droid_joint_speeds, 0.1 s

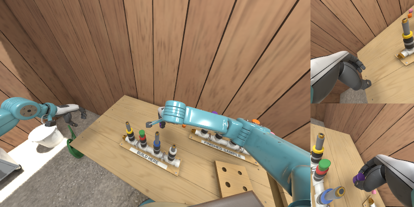R joints 53 31 -64 123 24 -102 73, 439 -107 255, 0 -1 -100, 100 -7 0, 21, tips 16 29 124, 21 66 125, 4 66 124. L joints 58 62 -59 95 73 -53 2, 530 324 257, 1 0 -100, -89 46 -1, 36, tips 15 -21 125, 21 -72 126, 4 -73 126. Torso joints 399. Base. Camera 122 -15 701, 72 -13 -68, -17 -98 0

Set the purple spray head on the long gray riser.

[0.30, -0.65, -0.11, -0.57, 0.07, 0.04, -0.22, 0.94, 0.000, 0.000, 0.000, 0.000, 0.000, 0.000, 0.000, 0.000, 0.000, -0.02, -0.01, -0.01, -0.02, -0.01, 0.02, -0.01, 0.62, 0.000, 0.000, 0.000, 0.000, 0.000, 0.000, 0.000, 0.000, 0.000, 0.009, 0.000, 0.000, 0.00]
